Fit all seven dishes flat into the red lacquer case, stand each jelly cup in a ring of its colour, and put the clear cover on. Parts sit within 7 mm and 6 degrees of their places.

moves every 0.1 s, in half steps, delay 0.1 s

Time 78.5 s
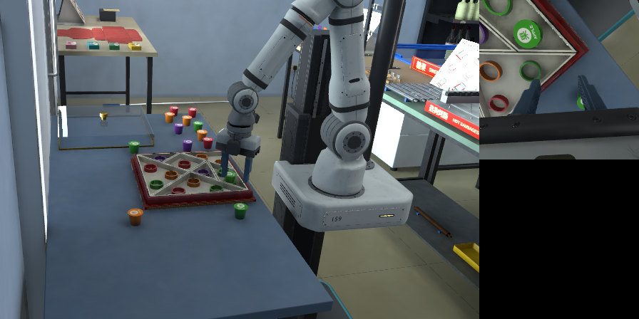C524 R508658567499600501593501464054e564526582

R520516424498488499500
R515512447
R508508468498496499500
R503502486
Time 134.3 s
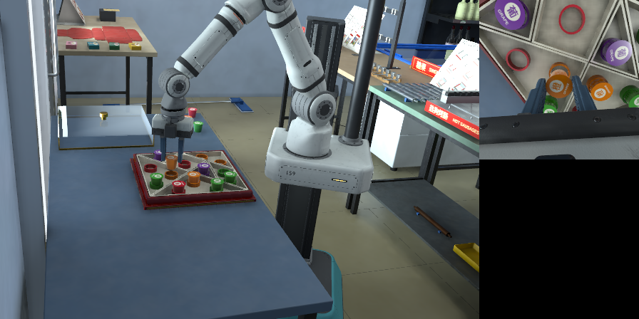C524 R461659594500600501600500493037e523539627

hold
hold
R502510501
R504520502
R504528502
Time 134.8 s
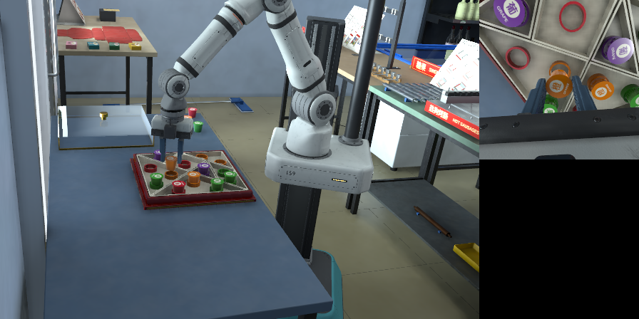C524 R461659594500600500600500493037e522540627

R500526500
R500522500
R500514500
R500506500
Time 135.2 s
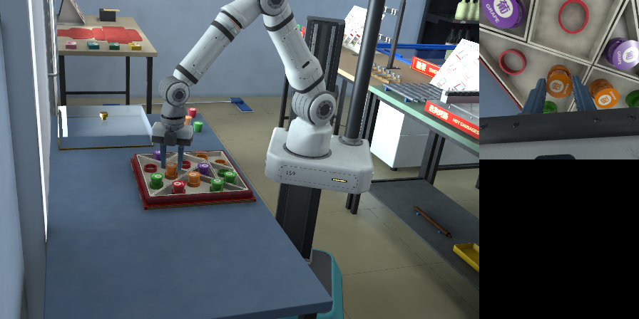C524 R461665594500600500600500493037e520542625

hold
hold
hold
R502500501500500500517
hold
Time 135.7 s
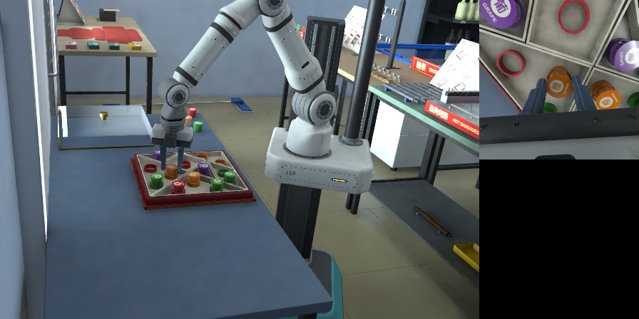C524 R461666594500600500600500493037e519542625

hold
hold
hold
hold
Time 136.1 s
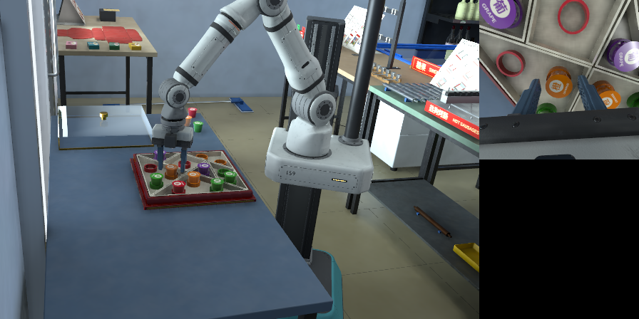C524 R461666594500600500600500493054e519542625

R500492500
R500478500
R500460509
R501450528
R506456557
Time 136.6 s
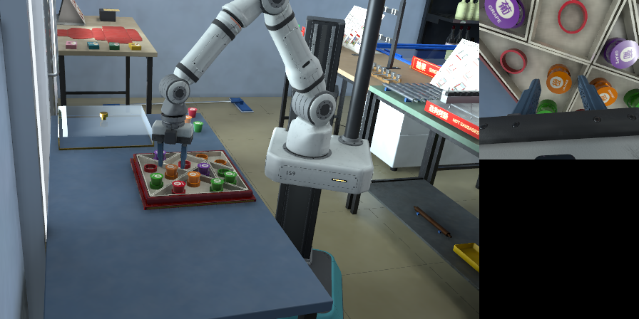C524 R461662594500600500600500493054e521540627

R510474587
R512490606
R512498613
R512500615
